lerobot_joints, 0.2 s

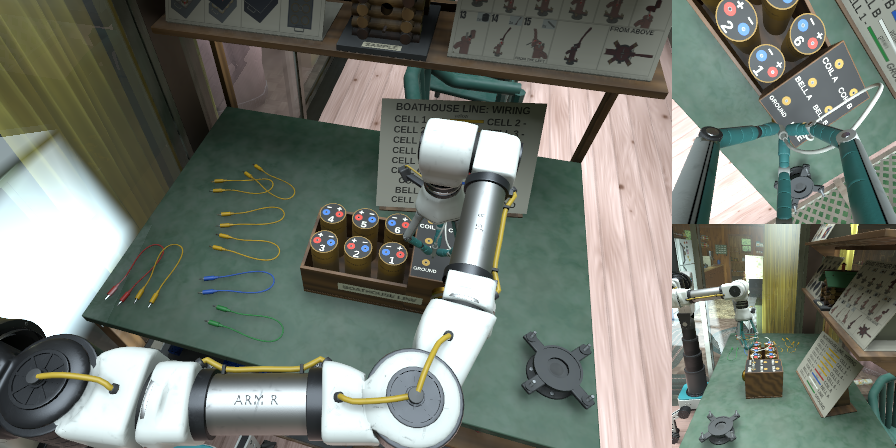R joints 95 86 -85 78 -96 93 -122, 460 -631 254, 10 -8 -99, 39 -91 11, 7, tips 0 -13 199, 7 4 199, -7 4 199. Torso joints 455. Base. Camera -79 -557 992, 60 14 -78, 19 -98 -3
{"j1.pos": 94.8, "j2.pos": 86.3, "j3.pos": -84.6, "j4.pos": 78.4, "j5.pos": -96.0, "j6.pos": 93.4, "j7.pos": -121.7, "grip.pos": 4, "thumb_x.pos": 0.0, "thumb_y.pos": -13.2, "thumb_z.pos": 198.8, "index_x.pos": 7.5, "index_y.pos": 4.2, "index_z.pos": 199.2, "middle_x.pos": -7.2, "middle_y.pos": 4.4, "middle_z.pos": 199.1, "t1.pos": 454.9, "forward.pos": 0.0, "left.pos": 0.0, "turn_left.pos": 0.0}

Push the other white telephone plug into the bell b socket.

{"j1.pos": 93.7, "j2.pos": 78.8, "j3.pos": -84.0, "j4.pos": 64.3, "j5.pos": -98.9, "j6.pos": 89.1, "j7.pos": -123.2, "grip.pos": 0, "thumb_x.pos": 0.0, "thumb_y.pos": -7.4, "thumb_z.pos": 196.9, "index_x.pos": -0.6, "index_y.pos": -0.5, "index_z.pos": 196.2, "middle_x.pos": 1.2, "middle_y.pos": -0.5, "middle_z.pos": 195.5, "t1.pos": 454.9, "forward.pos": 0.2, "left.pos": -0.1, "turn_left.pos": 0.0}
